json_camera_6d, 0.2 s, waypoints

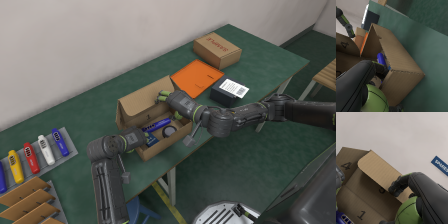R -10 -11 697, -44 15 88, -59 -79 -16, 59, tips 15 9 124, 24 84 126, 6 81 125, -10 40 66, -21 39 60. L -128 128 746, -21 30 93, -83 44 -33, 44, tips 15 -17 124, 24 -76 125, 6 -76 125, -10 -40 65, -21 -39 59. Base. Camera 1445, -3 -64 -77
{"right": {"position": [-0.010, -0.011, 0.697], "rotation": [-0.677, 0.588, -0.443, -0.587, -0.794, -0.158], "gripper": 0.059, "thumb": [0.015, 0.009, 0.124], "index": [0.024, 0.084, 0.126], "middle": [0.006, 0.081, 0.125], "ring": [-0.010, 0.040, 0.066], "little": [-0.021, 0.039, 0.060]}, "left": {"position": [-0.128, 0.128, 0.746], "rotation": [0.513, 0.845, -0.152, -0.832, 0.445, -0.333], "gripper": 0.044, "thumb": [0.015, -0.017, 0.124], "index": [0.024, -0.076, 0.125], "middle": [0.006, -0.076, 0.125], "ring": [-0.010, -0.040, 0.065], "little": [-0.021, -0.039, 0.059]}, "base": [0.000, 0.000, 0.000]}

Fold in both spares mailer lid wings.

{"right": {"position": [0.024, 0.002, 0.690], "rotation": [-0.677, 0.587, -0.443, -0.589, -0.794, -0.152], "gripper": 0.059, "thumb": [0.015, 0.009, 0.124], "index": [0.024, 0.084, 0.126], "middle": [0.006, 0.082, 0.125], "ring": [-0.010, 0.041, 0.066], "little": [-0.021, 0.039, 0.060]}, "left": {"position": [-0.128, 0.137, 0.754], "rotation": [0.518, 0.837, -0.178, -0.830, 0.441, -0.342], "gripper": 0.044, "thumb": [0.015, -0.017, 0.124], "index": [0.024, -0.077, 0.125], "middle": [0.006, -0.076, 0.125], "ring": [-0.009, -0.040, 0.072], "little": [-0.021, -0.039, 0.059]}, "base": [0.000, 0.000, 0.000]}
